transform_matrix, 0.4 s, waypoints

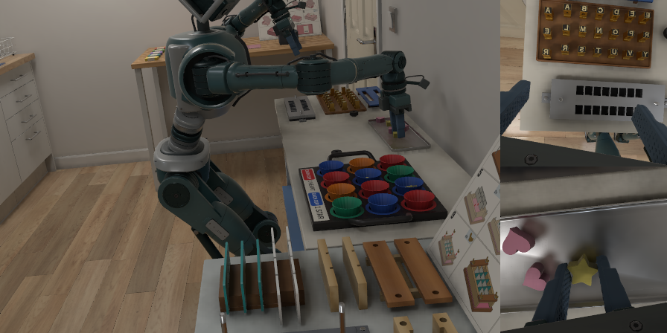R 574 -199 881, 8 2 -100, 14 -99 -1, 29. L 336 299 1069, 37 -6 -93, -16 -99 1, 110. Base. Camera 174 -1753 1403, -3 94 -35, 100 -1 -10
right matrix: 0.986 0.144 0.084 0.574 0.143 -0.989 0.020 -0.199 0.086 -0.008 -0.996 0.881; gripper: 0.029
left matrix: 0.915 -0.158 0.372 0.336 -0.145 -0.987 -0.065 0.299 0.377 0.006 -0.926 1.069; gripper: 0.110
base: 0.000 0.000 0.000

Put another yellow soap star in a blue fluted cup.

right matrix: 0.993 0.083 0.088 0.564 0.082 -0.997 0.015 -0.227 0.089 -0.008 -0.996 0.934; gripper: 0.026
